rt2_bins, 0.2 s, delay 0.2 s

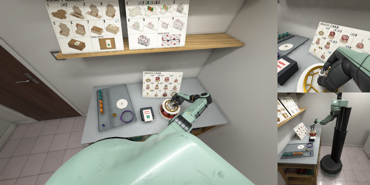R 201 -599 956, 22 44 -87, 90 -43 1, 6, tips 20 37 148, 22 71 150, 8 54 76, -14 52 67. Base. Head -43 52. Camera 85 -52 1702, 45 -42 -79, -68 -73 0

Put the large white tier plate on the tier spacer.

0 128 128 128 128 128 128 255 128 128 128 128 128 128 128 128 128 128 128 128 128 128 128 128 128
